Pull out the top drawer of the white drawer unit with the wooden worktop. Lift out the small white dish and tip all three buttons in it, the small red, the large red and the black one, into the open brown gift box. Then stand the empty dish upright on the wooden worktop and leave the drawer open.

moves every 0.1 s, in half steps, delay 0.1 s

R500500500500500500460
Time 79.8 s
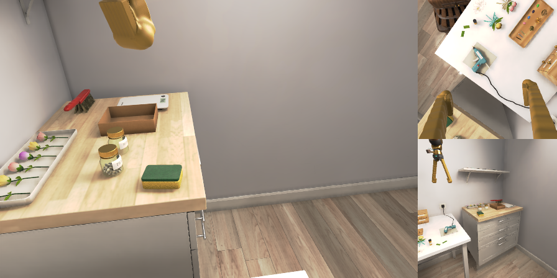C529 R469513298500600500438500421140

R502504507499500502460
R505510516499502502460
R507520533496504505500
R511534551497506508500
R517546570496508509460
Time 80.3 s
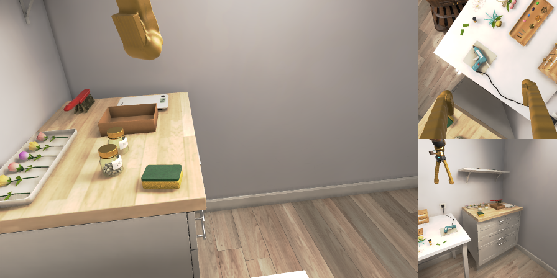C529 R470517305497600497436496423131

R519554585496510512460
R520558593495512514460
R521560594495512514460
R523560593495512514460
R522558590496512512460
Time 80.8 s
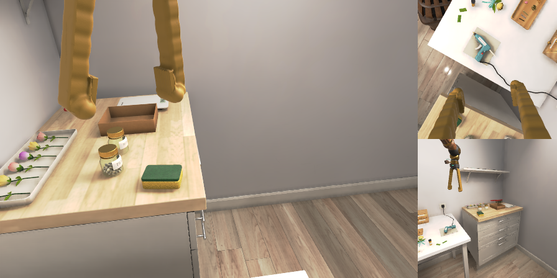C529 R476533329484598491430483431086

R522558590496512512460
R521560591496510512463
R521560594496510512500
R521560594496512512500
R521558591495512514500
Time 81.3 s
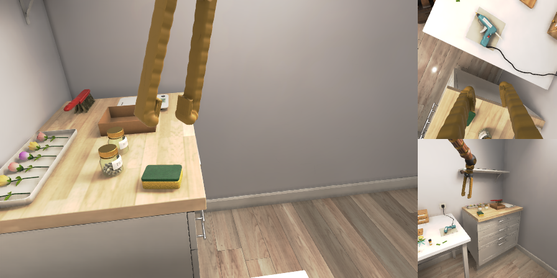C529 R482549354472595487426470440041

R519560590495512514500
R519558590496512512500
R521560591496512512500
R521560591496512512500
R521558591496512512500
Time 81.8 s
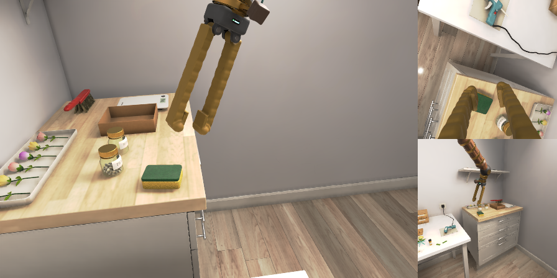C529 R487565378459590485425457450040

R521556591494512511500
R521558591493512512500
R521560591495512514500
R523560593496512512500
R520558593496512512500
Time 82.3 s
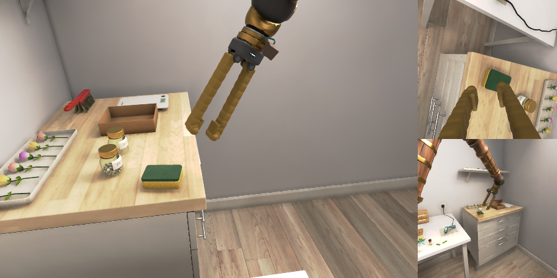C529 R493581402447583484426445461040

R519558590495512514500
R521558589495512514500
R521558591495512514500
R517560593493512512500
R513562595493512512500
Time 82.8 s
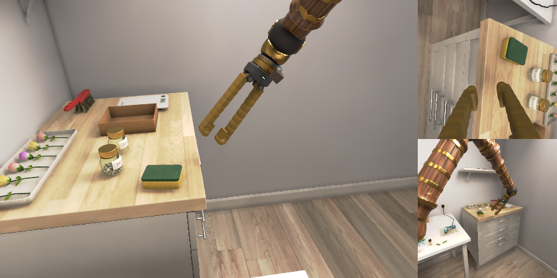C529 R499596427436575484430434472040

R510562593496512512500
R504560591496512512500
R500558593495512514500
R497560593495512514500
R497562593495512514500
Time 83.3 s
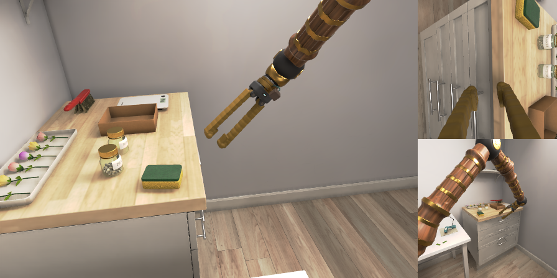C529 R500613452427567486435425483040

R497562593495512514500
R498558586496512512500
R498548576497512510500
R498536559498510509500
R498526539498506506500
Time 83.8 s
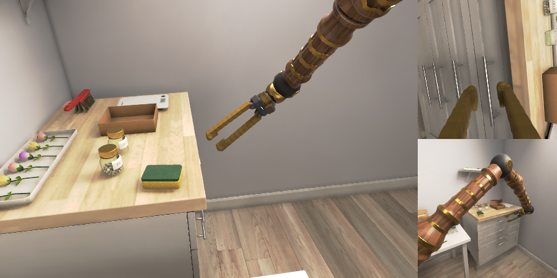C529 R499627473420559489442419492040

R499512522499504504500
hold
hold
hold
hold
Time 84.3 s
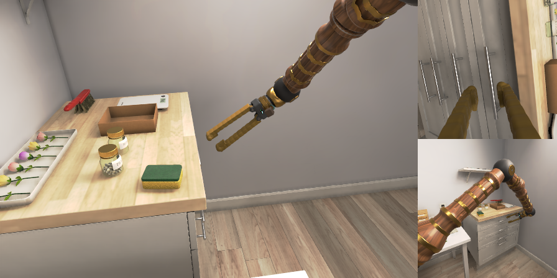C529 R499629476419557490443418494040

hold
hold
R500498500
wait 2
R498500499500500500492
R488504496
R472510494
R454520491
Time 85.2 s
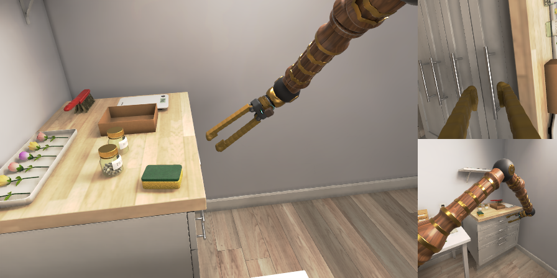C529 R498629475419557490443418494040

R446526489500498500500
R447528490
R459526494500500500468
R471518495
R482510497
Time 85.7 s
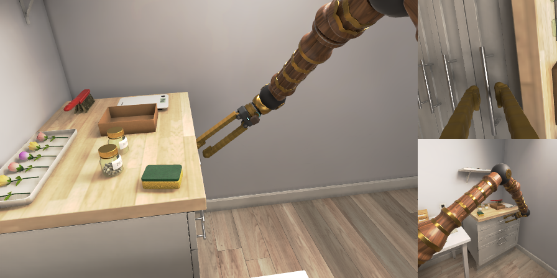C529 R485636473419558489443418493024

R493504500
hold
hold
R504502501
R512502501
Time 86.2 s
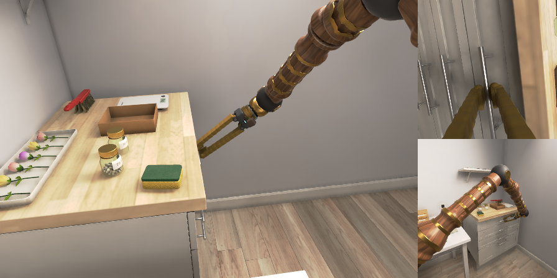C529 R484636473419557490443418493011

R534502505
R560502508
R589506512501500498500
R612510515
R622510518
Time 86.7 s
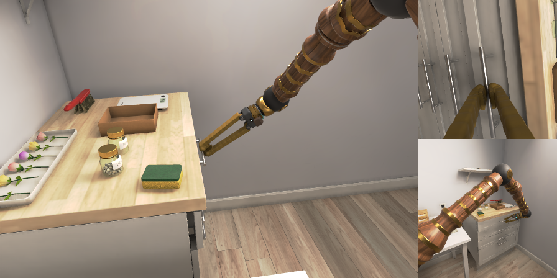C529 R495635474418556489444417492005

R618510517
R618510517
R619510518
R619510518
R617510518
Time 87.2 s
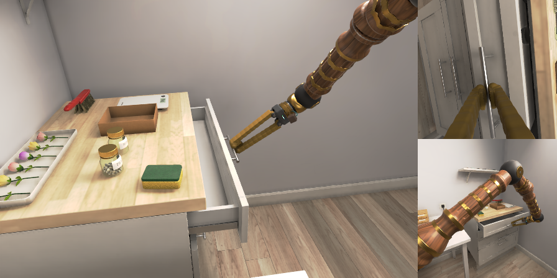C529 R525635478418556489444417492005

R615510517
R617510518
R619510518
R621510519
R621510519
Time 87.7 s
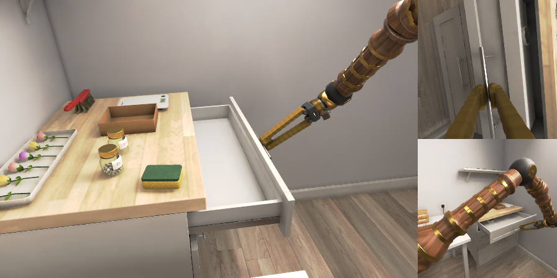C529 R555635481418556489444417492005

R618510519
R614510519
R607510518
R588510517
R568510514500504497528
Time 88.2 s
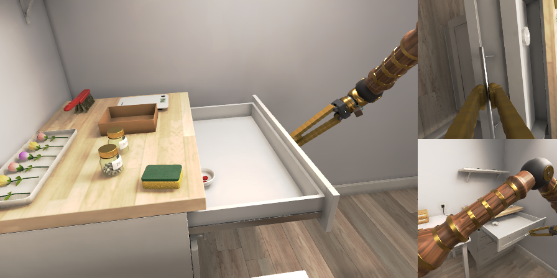C529 R584635485418556488444417492004

R543512510
R528512509
hold
hold
R500498500
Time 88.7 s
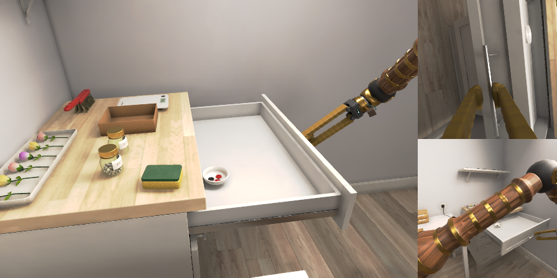C529 R592637487418557489444418493026

hold
hold
hold
R507492500
R517482500
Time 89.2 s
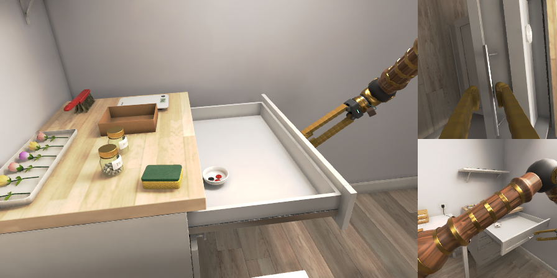C529 R592636487419557490443418493034

R526462499496504499503
R525442497488508499503
R520420490481512498503
R509406484474514498540
R495400476471518498540
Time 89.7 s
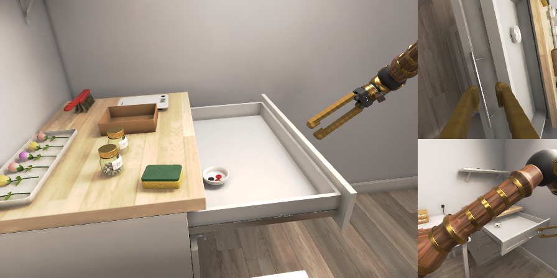C529 R598619485418557489442419508037

R481408468468518499540
R463418459468518499540
R446434452468518499540
R431454445468520499540
R420476444468520499540
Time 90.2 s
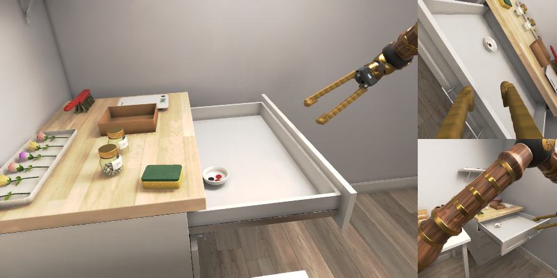C529 R586600474417555489446427541065

R410494444468518499540
R404502445466518499540
R402508443466520499500
R402508443468520499500
R404510445468518499500
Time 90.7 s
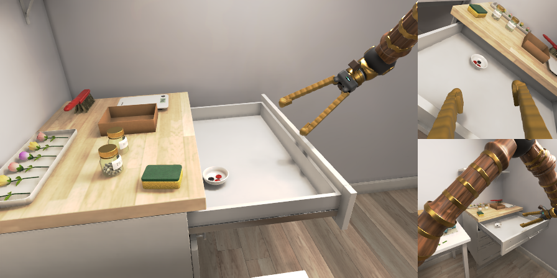C529 R561601459416553488455445570110

R404508447468518499500
R406512449468520499500
R407522450467520497500
R411536455468518499500
R416546462468518499500
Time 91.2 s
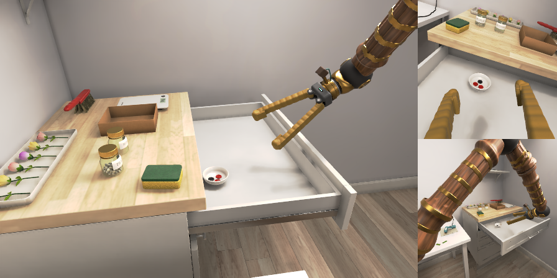C529 R536606446415551488469469590114

R420558467468520499500
R423566469468520499500
R432564474473518499500
R444554478477514497500
R459540484484510498500
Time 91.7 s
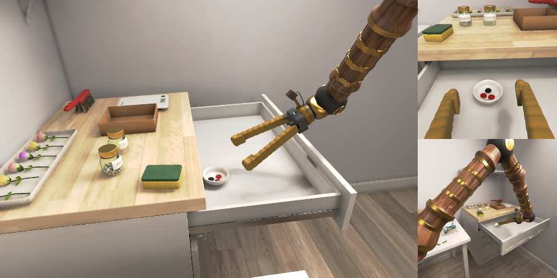C529 R517622438413549489484495599114

R474524491490508500500
R486510495
hold
hold
hold
R492506501
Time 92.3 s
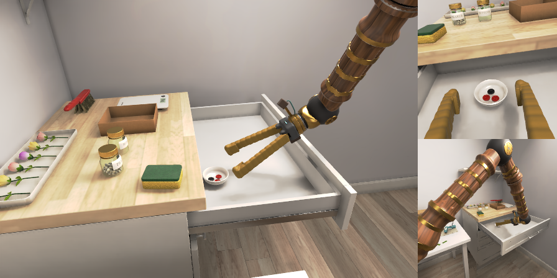C529 R513625437413548490488500599114

R479516501
R462532501
R453542499
R452540497500500500500
R460532497500500500460
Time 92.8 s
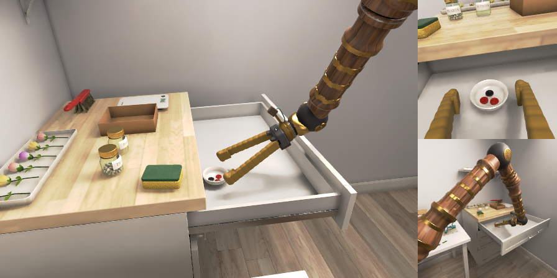C529 R503634437413548489487500599114

R471522498500500500460
R484512498500500500460
R493506500
R498502499500502500460
hold
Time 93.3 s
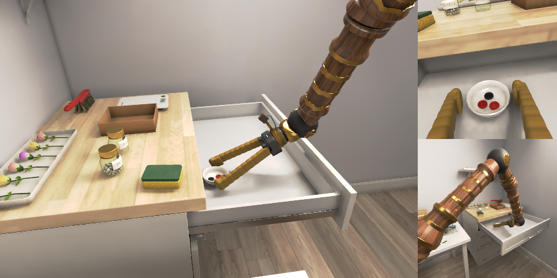C529 R499637436413548489488500599094

R500498500500500500500
hold
hold
hold
R503494500
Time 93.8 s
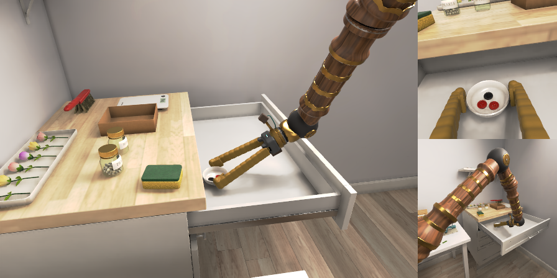C529 R499637436413548489488500599087

R506486502
R514470508
R521454516
R522436524
R519422532
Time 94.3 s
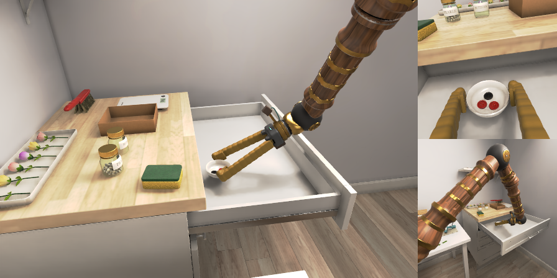C529 R503628439413549489488500599086

R514410538
R507404540
R498402539
R491402538
R477408537
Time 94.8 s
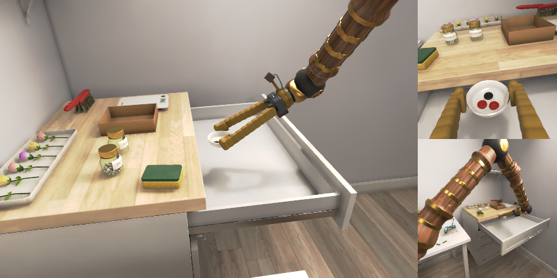C529 R504603450414549489487500599086

R461416535
R442426534
R429438531
R414454530
R409466531
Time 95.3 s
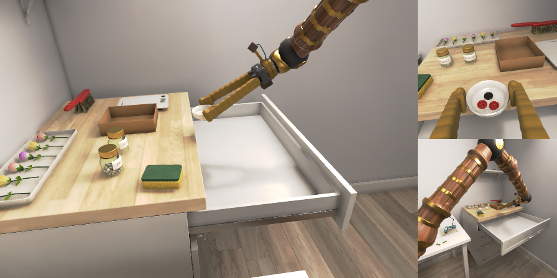C529 R488585459414549488487501599086

R403478532
R402488533
R399496531
R400498532
R397502533
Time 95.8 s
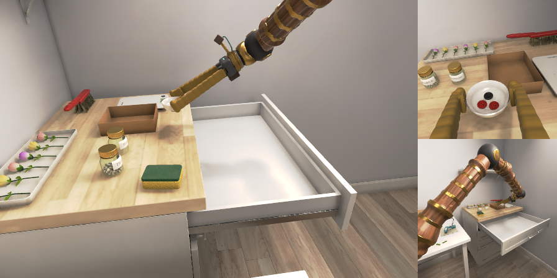C529 R461582467414549488487501599086

R397500533
R397502533
R400502532
R403506529
R408508525
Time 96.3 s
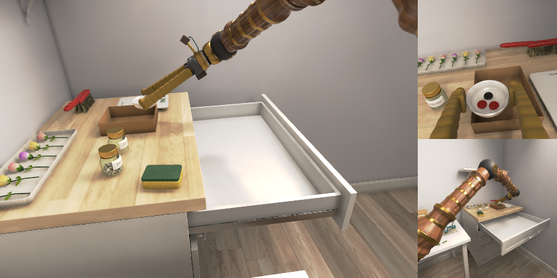C529 R435582476414550488487501599086

R420512520
R435512516
R454508511
R475506506
R490502503
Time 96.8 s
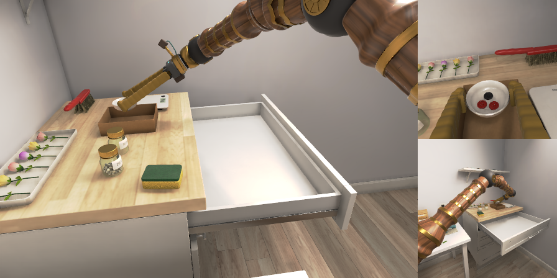C529 R419585480413549489487500599086

hold
hold
R500498500
R500498500504498501500
R500498500523488503500
R500498500544476505500
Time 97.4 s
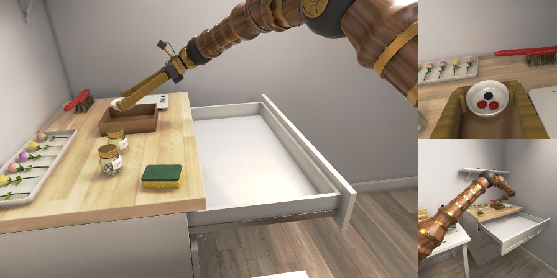C529 R419585480413548489486497599086

R500500500561466509500
R500500500573458510500
R500498500578456509500
R500498500578456509500
R501500498578456509500
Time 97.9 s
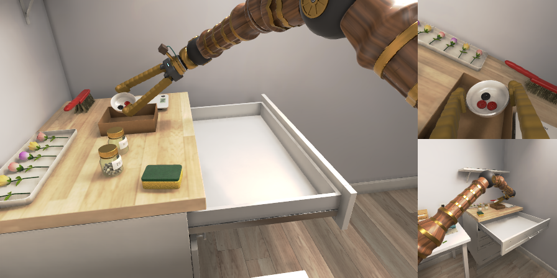C529 R419585480413548489458440569086

R501500498578456509500
R500498500578456509500
R500498500578456509500
R500498500579456512500
R500498500573458510500
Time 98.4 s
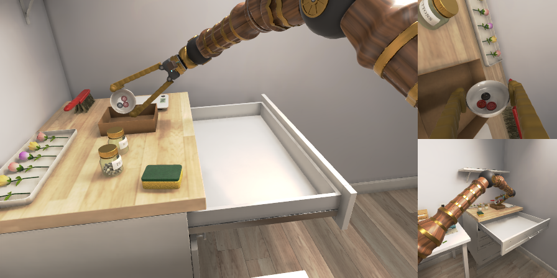C529 R419585480413549489452413493086

R500500500567462508500
R500502500552472507500
R500504500538480506500
R500504500530484503500
R501504498529484502500
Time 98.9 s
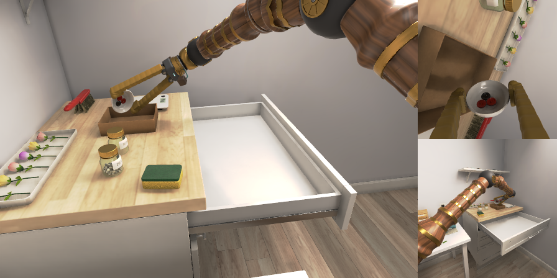C529 R419586480413548489467427440086

R501504498529484505500
R500506500529484505500
R500506500528484503500
R500506500528484503500
R500506500529484505500
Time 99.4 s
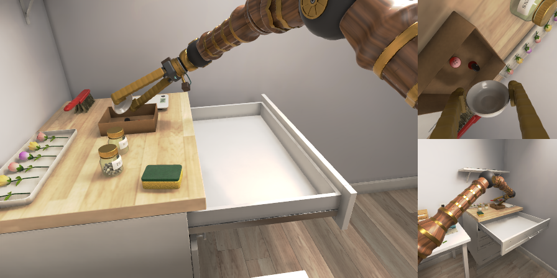C529 R419588480413548489480445419086

R500506500530484503500
R500504500530484503500
R500504500528484503500
R501504498519488502500
hold
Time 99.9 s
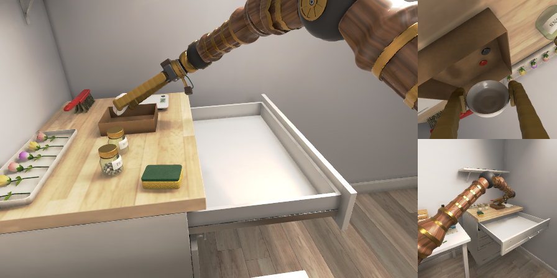C529 R419589480413549489494468405086

R500498500502500501500
hold
hold
R500474500488506499500
R500454500475514496500
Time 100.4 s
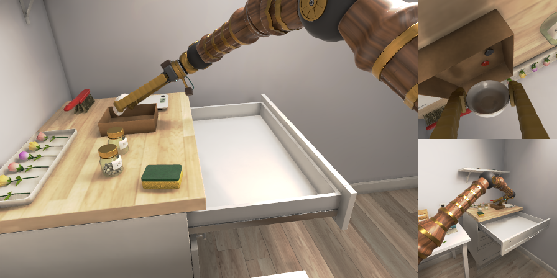C529 R419589480413548489495469405086

R500462500453526492500
R498488499433536492500
R500498500425542493500
R501498498423542492500
R501498498424542490500
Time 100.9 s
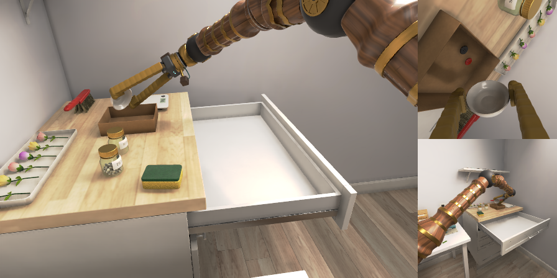C529 R419583480413548489467428439086

R500498500424542490500
R500498500424542490500
R500498500423542489500
R500500500423544489500
R500500500424544490500
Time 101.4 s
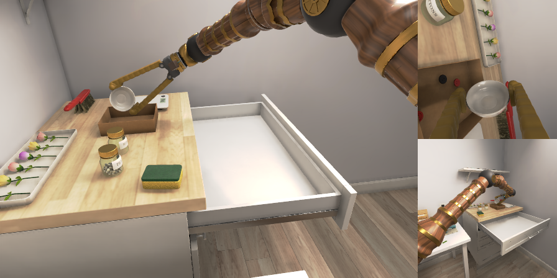C529 R419583480413549489450415515086

R500498500423544492500
R500498500422542491500
R500498500423542489500
R500500500424542490500
R501500498429540491500
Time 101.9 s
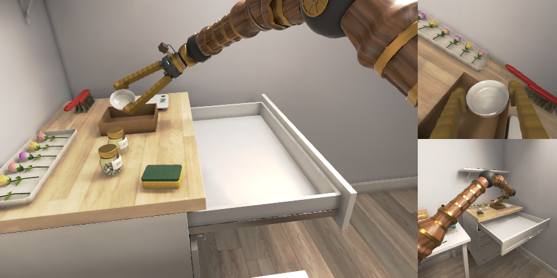C529 R419583480413549489464455582086

R501500498454526495500
hold
R500498500498502499500
hold
hold
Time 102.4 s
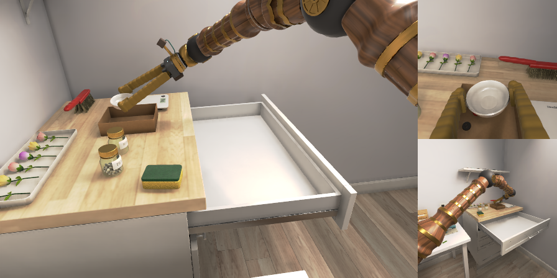C529 R419583480413548489478481596086

R510498490498500499500
R525500477497502500500
R545498457496504499500
R562502439492504497500
R576500427491502496500
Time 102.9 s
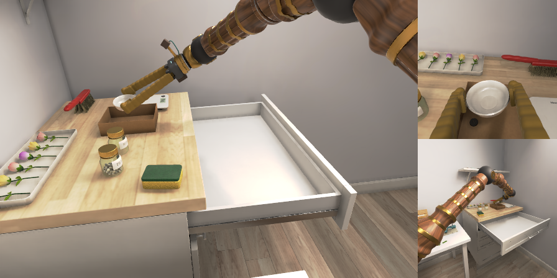C529 R425583473413547490480483597086

R581502423490502497500
R582500422490502497500
R578500421489502494500
R576500422489502494500
R577504425491502496500
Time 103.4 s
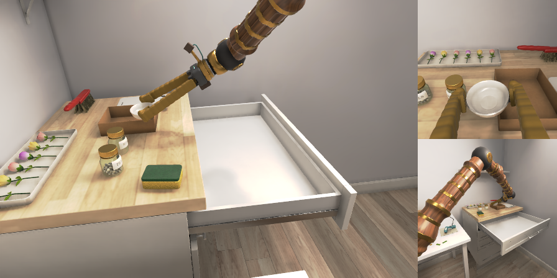C529 R446584453413548491485492598086

R569514432490502497500
R558526441491500496500
R540548460492500497500
R525564477
R512568487496500499500
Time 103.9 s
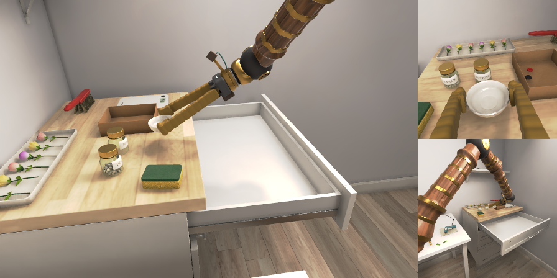C529 R461592438413548490488499599086

R508552493
R505532496
R501516498501500498527
hold
R500502500
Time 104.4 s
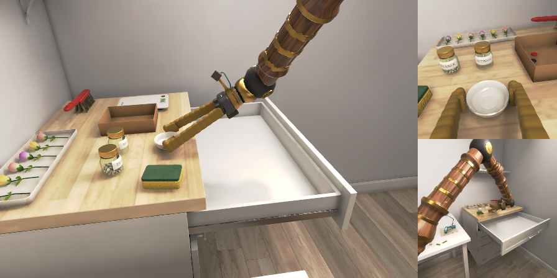C529 R463602436413548490488500599086

hold
hold
hold
hold
hold
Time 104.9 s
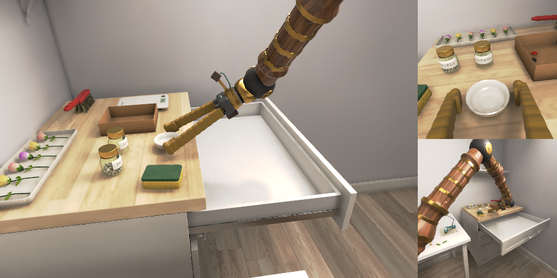C529 R463602436413549490488500599114

hold
hold
R507490500
R516478502
R529460505
R544444505
